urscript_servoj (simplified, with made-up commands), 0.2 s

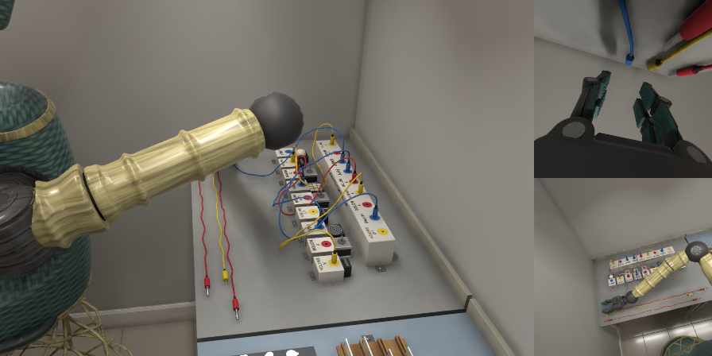R joints 105 3 60 100 -12 16 121, 675 403 67, 26 88 -39, -96 29 0, 50. Torso joints 584. Base. Camera 175 -1055 810, 36 78 -51, 91 -42 1
servoj([1.8294, 0.0514, 1.0468, 1.7455, -0.2020, 0.2861, 2.1064])
rq_move(141)
set_torso([0.584])
set_base([0.000, 0.000, 0.0000])

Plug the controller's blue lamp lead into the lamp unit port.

servoj([1.8017, 0.0575, 1.0595, 1.7240, -0.2282, 0.2491, 2.0949])
rq_move(210)
